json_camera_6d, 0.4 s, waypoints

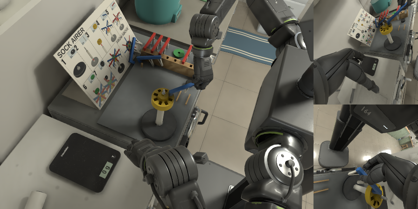R 141 -77 880, -27 41 87, 38 88 -30, 7, tips 13 29 104, 19 49 105, 4 49 105, -9 36 47, -17 33 44. L -19 145 617, -3 61 79, 51 69 -51, 81, tips 13 10 103, 18 -89 104, 3 -90 105, -11 -90 102, -24 -88 86. Base. Camera 939, 7 -55 -83
{"right": {"position": [0.141, -0.077, 0.880], "rotation": [0.884, -0.248, 0.397, 0.379, 0.876, -0.298], "gripper": 0.007, "thumb": [0.013, 0.029, 0.104], "index": [0.019, 0.049, 0.105], "middle": [0.004, 0.049, 0.105], "ring": [-0.009, 0.036, 0.047], "little": [-0.017, 0.033, 0.044]}, "left": {"position": [-0.019, 0.145, 0.617], "rotation": [0.861, -0.386, 0.331, 0.507, 0.692, -0.514], "gripper": 0.081, "thumb": [0.013, 0.010, 0.103], "index": [0.018, -0.089, 0.104], "middle": [0.003, -0.090, 0.105], "ring": [-0.011, -0.090, 0.102], "little": [-0.024, -0.088, 0.086]}, "base": [0.000, 0.000, 0.000]}

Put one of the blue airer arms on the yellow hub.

{"right": {"position": [0.140, -0.075, 0.896], "rotation": [0.874, -0.190, 0.448, 0.398, 0.809, -0.433], "gripper": 0.000, "thumb": [0.015, 0.043, 0.100], "index": [0.019, 0.042, 0.103], "middle": [0.004, 0.042, 0.102], "ring": [-0.009, 0.036, 0.046], "little": [-0.017, 0.034, 0.045]}, "left": {"position": [-0.019, 0.145, 0.617], "rotation": [0.861, -0.386, 0.331, 0.507, 0.692, -0.514], "gripper": 0.081, "thumb": [0.013, 0.010, 0.103], "index": [0.018, -0.089, 0.104], "middle": [0.003, -0.090, 0.105], "ring": [-0.011, -0.090, 0.102], "little": [-0.024, -0.088, 0.086]}, "base": [0.000, 0.000, 0.000]}
